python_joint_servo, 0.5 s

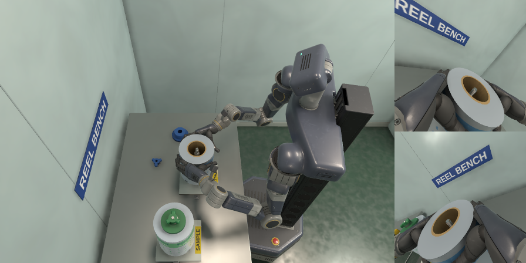R joints 38 19 -70 120 28 -54 69, 425 82 248, 1 91 -42, 100 -1 0, 96, tips 13 -37 105, 21 130 107, 4 130 108, -13 131 104, -30 124 84. L joints 81 13 -61 119 72 -79 27, 426 123 245, 2 -92 -39, -100 -2 -1, 96, tips 14 37 105, 22 -130 107, 4 -131 108, -13 -131 104, -31 -124 84. Torso joints 502. Base. Camera 288 774 1311, 12 -59 -79, -98 -21 0
right.servo_j([0.666, 0.330, -1.228, 2.093, 0.495, -0.941, 1.199])
right.gripper.move(0.096)
right.move_thumb(0.013, -0.037, 0.105)
right.move_index(0.021, 0.130, 0.107)
right.move_middle(0.004, 0.130, 0.108)
right.move_ring(-0.013, 0.131, 0.104)
right.move_little(-0.030, 0.124, 0.084)
left.servo_j([1.408, 0.221, -1.065, 2.077, 1.260, -1.372, 0.474])
left.gripper.move(0.096)
left.move_thumb(0.014, 0.037, 0.105)
left.move_index(0.022, -0.130, 0.107)
left.move_middle(0.004, -0.131, 0.108)
left.move_ring(-0.013, -0.131, 0.104)
left.move_little(-0.031, -0.124, 0.084)
torso.move(0.502)
base.move(0.000, 0.000, 0.000)

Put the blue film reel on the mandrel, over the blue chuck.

right.servo_j([0.762, 0.206, -1.333, 2.045, 0.462, -0.876, 1.063])
right.move_thumb(0.024, -0.029, 0.110)
right.move_index(0.026, 0.105, 0.119)
right.move_middle(0.003, 0.126, 0.109)
right.move_little(-0.031, 0.126, 0.084)
left.servo_j([1.463, 0.060, -1.104, 2.057, 1.157, -1.429, 0.324])
left.move_thumb(0.024, 0.030, 0.109)
left.move_index(0.027, -0.116, 0.115)
left.move_middle(0.004, -0.130, 0.109)
left.move_little(-0.031, -0.126, 0.083)
torso.move(0.503)
